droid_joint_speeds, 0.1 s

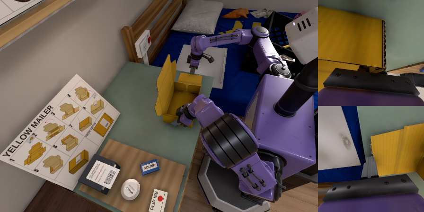R joints 103 72 85 114 -52 -110 67, 474 -307 20, 12 1 -99, -18 98 -1, 0. L joints 154 12 46 131 -72 -57 128, 435 68 24, 56 8 -82, -14 99 0, 14. Torso joints 551. Base. Camera 249 468 751, 33 -50 -80, -89 -44 -10

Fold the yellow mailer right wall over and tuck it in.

[0.02, 0.17, 0.05, 0.10, -0.10, 0.24, 0.03, 1.00, 0.00, 0.00, 0.00, -0.01, 0.00, 0.00, 0.00, 0.88, 0.000, 0.000, 0.000, 0.00]
